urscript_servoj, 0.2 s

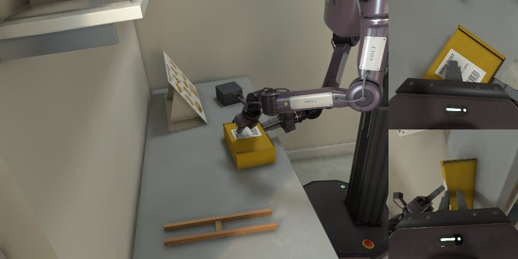R joints -18 4 -48 63 41 28 107, 355 -13 64, 95 21 -21, -21 -5 -98, 16. L joints 1 12 -24 85 -31 -46 9, 467 41 90, 35 -37 -86, -74 -68 -1, 0. Torso joints 888. Base. Camera 474 1177 850, 13 -83 -54, -99 -7 -13
servoj([-0.3150, 0.0644, -0.8335, 1.0936, 0.7209, 0.4855, 1.8736]) # right
rq_move(218) # right
servoj([0.0113, 0.2078, -0.4189, 1.4827, -0.5385, -0.8046, 0.1508]) # left
rq_move(255) # left
set_torso([0.888])
set_base([0.000, 0.000, 0.0000])

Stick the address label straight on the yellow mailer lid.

servoj([-0.3125, 0.0633, -0.8331, 1.0949, 0.7195, 0.4799, 1.8717]) # right
servoj([-0.0386, 0.2237, -0.4405, 1.5278, -0.5130, -0.8088, 0.1523]) # left
rq_move(254) # left
set_base([0.000, 0.000, 0.0001])
